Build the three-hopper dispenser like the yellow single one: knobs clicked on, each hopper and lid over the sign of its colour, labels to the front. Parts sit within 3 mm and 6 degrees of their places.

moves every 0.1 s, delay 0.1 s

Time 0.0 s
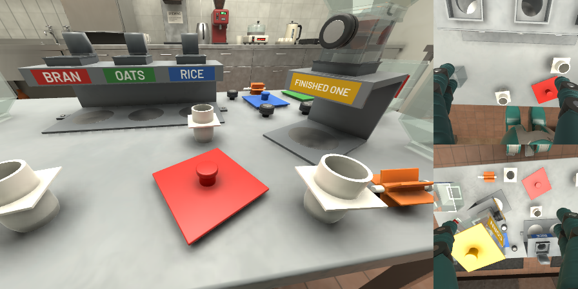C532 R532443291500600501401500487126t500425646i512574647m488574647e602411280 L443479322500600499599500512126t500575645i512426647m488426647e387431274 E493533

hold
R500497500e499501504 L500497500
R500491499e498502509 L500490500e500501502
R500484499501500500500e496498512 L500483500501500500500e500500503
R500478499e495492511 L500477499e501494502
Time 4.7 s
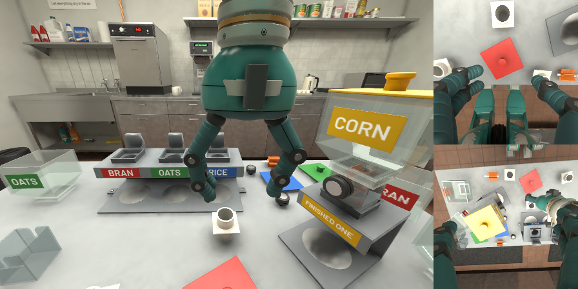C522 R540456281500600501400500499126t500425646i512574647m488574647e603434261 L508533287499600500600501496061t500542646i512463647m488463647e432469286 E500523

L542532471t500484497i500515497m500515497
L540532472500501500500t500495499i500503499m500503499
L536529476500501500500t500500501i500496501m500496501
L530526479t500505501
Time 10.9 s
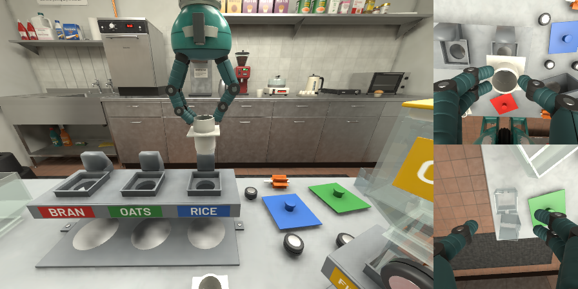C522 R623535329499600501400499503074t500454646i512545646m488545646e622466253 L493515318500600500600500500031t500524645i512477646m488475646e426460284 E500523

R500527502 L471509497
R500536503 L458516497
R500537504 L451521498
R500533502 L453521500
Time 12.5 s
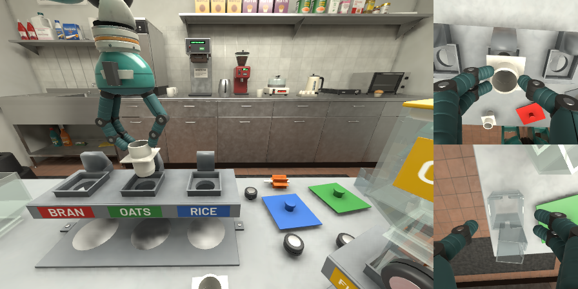C522 R623556330499600500400499503074t500454646i512545646m488545646e618478258 L461528319501600500600499501031t500524645i512477646m488475646e400467276 E500523

hold
R500500500
hold
R500506500500499500500 L501505501499500501500
R499518501 L503514501498500502500
R498525501500499500500t500501500i500499500m500499500 L503522501498500502500
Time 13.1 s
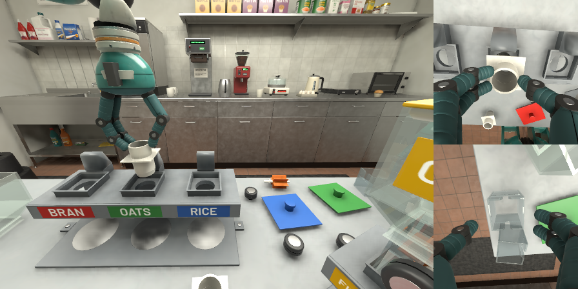C522 R623557330499600500400499502074t500454646i512545646m488545646e618478258 L461529319500600500600500501031t500524645i512477646m488475646e401467276 E500523

R499523501t500507500i500494500m500494500 L501525501
R500516500i500492500m500492500 L500523500
R500512499t500512500i500488500m500488500 L500520500
R500508500t500512500i500488500m500488500e498501502 L499521499
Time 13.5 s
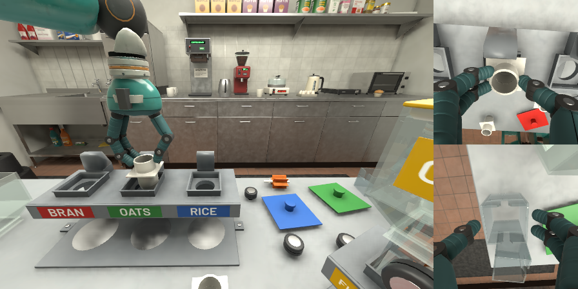C522 R622567330499600500400499501064t500459646i512540646m488540646e616484259 L462537320498600498600502501031t500524645i512478646m488475646e403472277 E500523

R500504501t500504500i500497500m500497500 L500518499t500486496m500517496
Rt500508498i500495499m500495499 L499516498m500515497
Rt500515496i500490498m500490498 L498516498499500501500
R500501502t500516496i500488498m500488498
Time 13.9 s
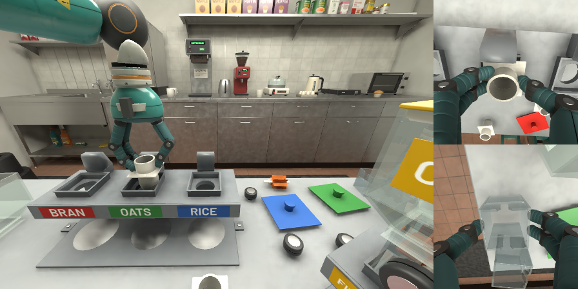C522 R622569330499600500400499502054t500464646i512535647m488535647e615485260 L462540320499600499600501501030t500522644i512478646m488473646e403474278 E500523

Rt500517496i500486498m500486498
hold
L498511498
L498502498
L498492499
L499480499
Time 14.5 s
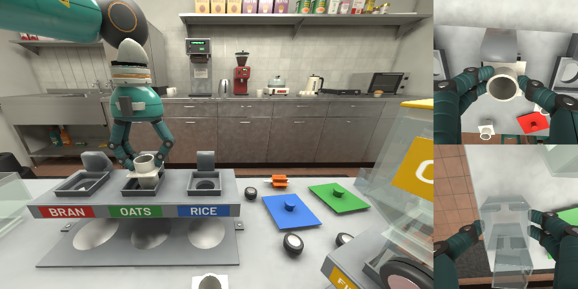C522 R622569330499600500400499502053t500465645i512535646m488535646e615484260 L462540320499600499600501501030t500522644i512477646m488473647e403473278 E500523

L500470500
L501472500
L500482500t500485494m500514496
L500492500
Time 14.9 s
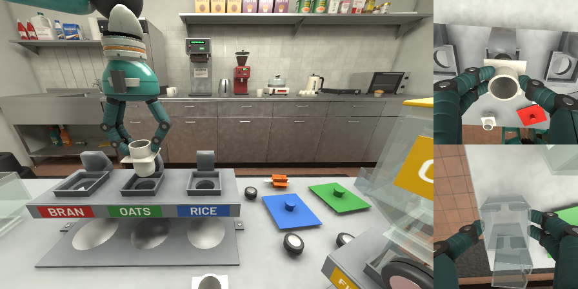C522 R622569330499600500400499502053t500465645i512535646m488535646e616484260 L462530320498600499600502501030t500524645i512479646m488474647e402468277 E500523

hold
hold
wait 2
L500502500
L500504500
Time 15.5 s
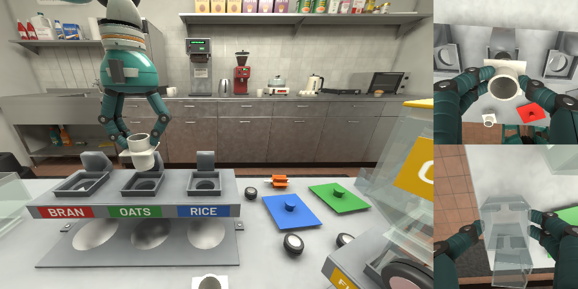C522 R622569330499600501400499502053t500465645i512535647m488535647e616484260 L462528319498600499600502501030t500523644i512478646m488474647e402467277 E500523

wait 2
L500501500
hold
L500502500
L498508499499500500500
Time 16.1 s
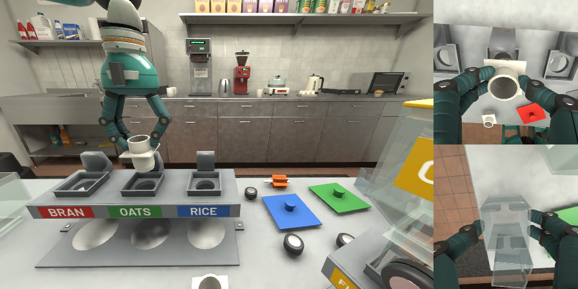C522 R622569330499600501400499502053t500465645i512535647m488535647e615484260 L462528320498600499600502501030t500523644i512478646m488474647e402467277 E500523

L497514499498501500500
L497516499497501500500
L497514499
L498508499499500500500
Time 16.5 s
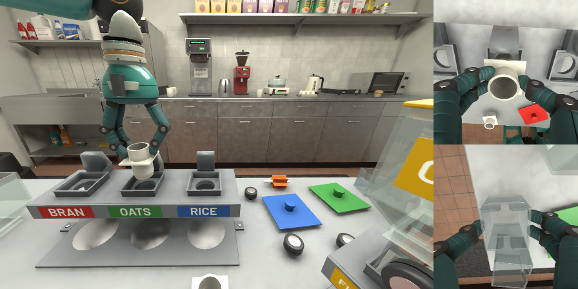C522 R622569330499600501400499502053t500465645i512535647m488535647e616484260 L461533319498600496600502500030t500523644i512478646m488474647e402470277 E500523

L499503499499500500500
L500507500
L500515500
L500520500
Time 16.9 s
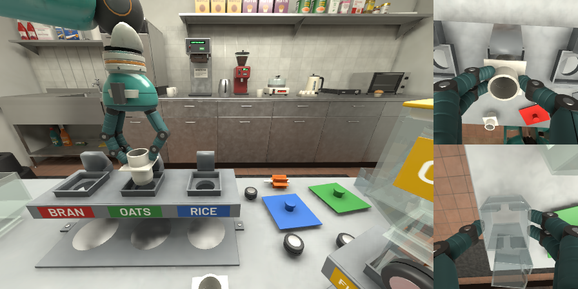C522 R622569330499600501400499502053t500465645i512535647m488535647e615484260 L460536319498600495600502500030t500523644i512478646m488474647e402471277 E500523

L500521500
L500519500
L500514500
L500509500
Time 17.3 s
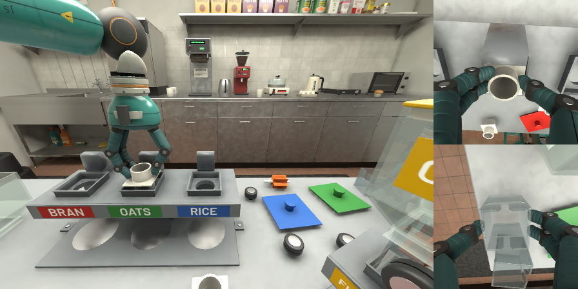C522 R622569330499600500400499502053t500465645i512535647m488535647e615484260 L460545319498600494600502500030t500523644i512478646m488474647e403476277 E500523

L500505500
hold
L500501500
hold
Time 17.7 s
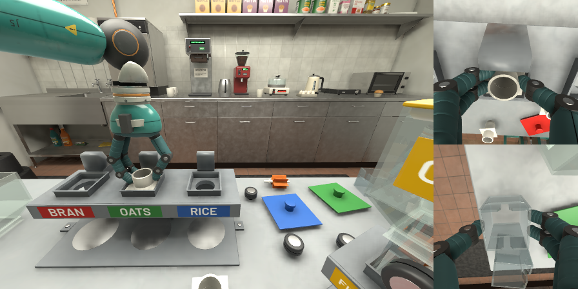C522 R622569330499600500400499502053t500465645i512535647m488535647e615484260 L460548319498600495600502500030t500523644i512478646m488474647e403477277 E500523

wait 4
L500499500
hold
hold
hold
R500496500 L501499500t500492497i500505499m500508498
R500490500 Lt500499500i500501500m500501500
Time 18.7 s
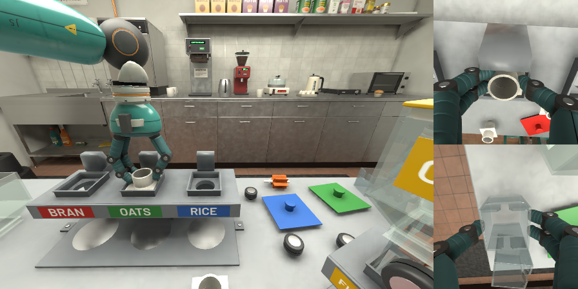C522 R622569330499600500400499502053t500465645i512535647m488535647e615484260 L460547319498600495600502500030t500523644i512478646m488474647e403477277 E500523

R500480500 L500498500t500501500i500499500m500499500
R497475499 L500497500t500502500i500497500m500497500
R480476499 L500493500t500503500i500496500m500496500
R461479498 L500488499t500503500i500496500
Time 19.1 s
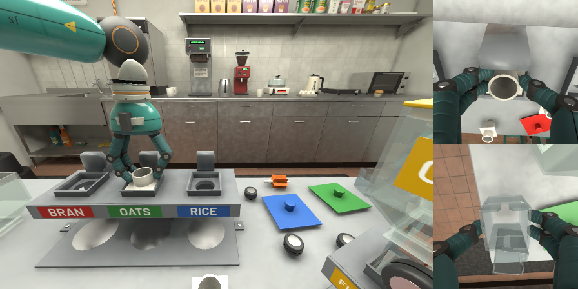C522 R622561330499600501400499502053t500465645i512535647m488535647e618480258 L460546319498600495600502500034t500526645i512477646m488472647e403477277 E500523

R449482496e502484499 L499480500t500503500i500496500m500499500
R444483495e498485503 L497476498t500504500i500495500m500498499e496484498
R444484494e495488505 L486479486501500500500t500507500i500492500m500496499
R443484493500499500500 L473485473501499500500t500506501m500496500
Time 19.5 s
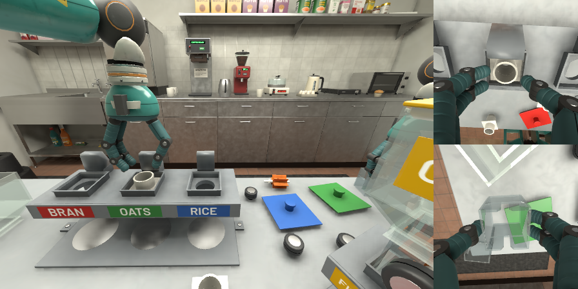C522 R601553328500600501400500501053t500465645i512535647m488535647e619473258 L460538318498600495600502500042t500529645i512472646m488469647e402472277 E500523

R442485491 L465490464501498499500
R442484491 L462490462501499499500t500502500
R442485491 L462489462501499500500t500501500
R443486491e482493517 L464490464501499500500
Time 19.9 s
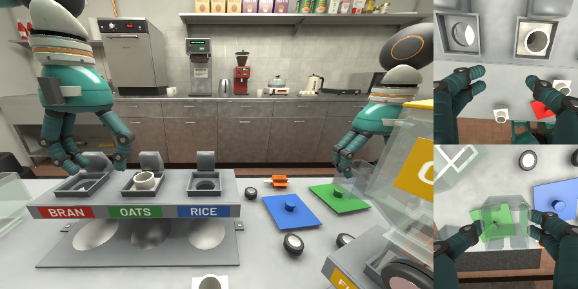C522 R576546325500600501400500501053t500465645i512535647m488535647e615470262 L446533304499600497600501502053t500535646i512465646m488465647e385467265 E500523

R443486491e478493518 L468491468501499499500
R443485491e475495519 L473492473
R443484492e472495520 L479493480501500500500
R443487491e469497520 L485497485
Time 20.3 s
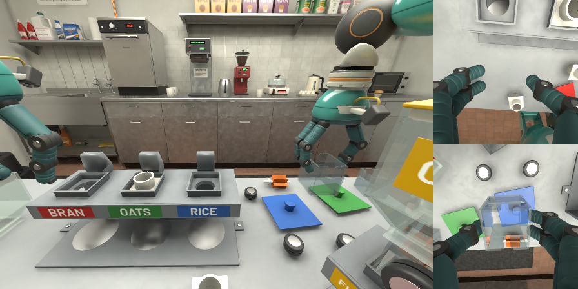C522 R551539320500600501400500501053t500465645i512535647m488535647e605468270 L432528290500600500600500503053t500536646i512465646m488465647e371461248 E500523

R443486492e466496520 L492498492
R443485493500499501500e462494518
R442487493
R442485494
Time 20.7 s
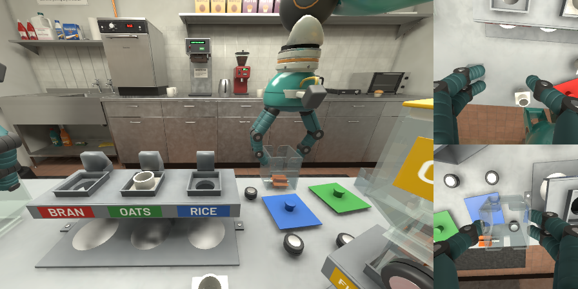C522 R526533316500600500400500500053t500465645i512535647m488535647e590466278 L428527286500600500600500503053t500536646i512465646m488465647e368459242 E500523

R442488493
R442489494
R441491495
R441493497e444496504
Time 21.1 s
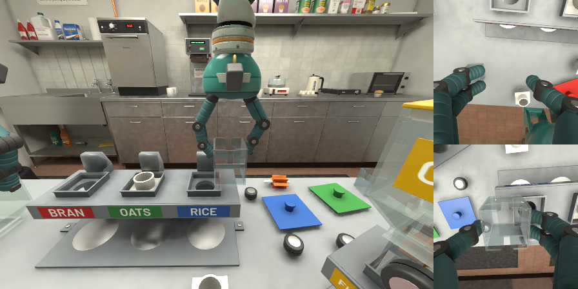C522 R500528313499600500400499500053t500465645i512535647m488535647e570464284 L428527286500600500600500503053t500536646i512465646m488465647e368459242 E500523

R442496499e442497499
R444499502e442501495
R450502504
R459505507 L500500500
